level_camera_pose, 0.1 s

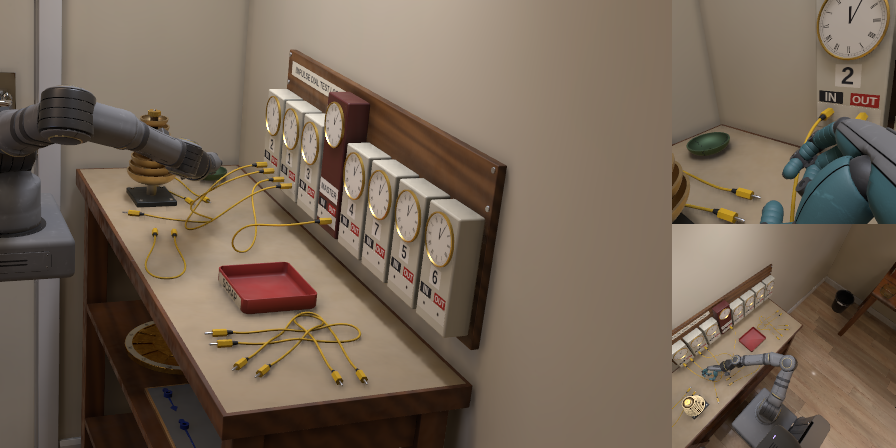R -237 657 2130, -40 62 68, 79 -15 60, 13, tips 14 22 90, 14 57 91, 5 36 63. Base. Camera 760, 3 33 94, 100 -9 0
R441664782460562568579485560013t500500500i500500500m500500500 B500500500

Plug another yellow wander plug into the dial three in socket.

R432666779439564547552487585013
